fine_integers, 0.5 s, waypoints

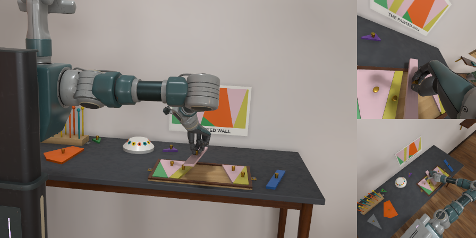R 429 -460 92, 7 1 -100, 85 -52 6, 6, tips 15 38 125, 22 59 124, 4 59 123, -9 33 67, -20 34 61. Base. Camera -1034 -599 569, 96 14 -23, 15 -99 4
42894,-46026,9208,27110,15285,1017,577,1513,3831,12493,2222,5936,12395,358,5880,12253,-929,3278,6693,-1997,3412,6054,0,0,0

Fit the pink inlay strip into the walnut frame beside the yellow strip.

40375,-45886,6544,27384,14898,1097,0,1515,5009,12109,2175,5565,12275,405,5389,12041,-948,3208,6754,-1936,3422,6040,11,-56,0
